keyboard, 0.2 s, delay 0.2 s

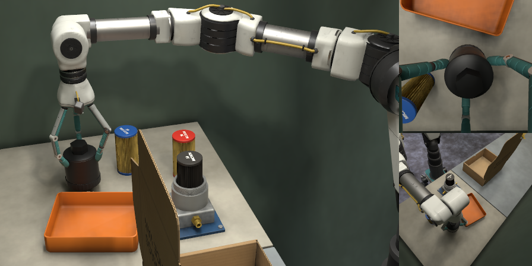R -281 818 1332, 1 100 0, -97 1 26, 73, tips 0 -37 198, 39 24 199, -40 24 199. Base. Camera 1739, 0 49 87, 100 0 0

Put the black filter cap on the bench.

> f5 x15 thumb 0 -2 0 index 0 1 -1 middle 1 1 0
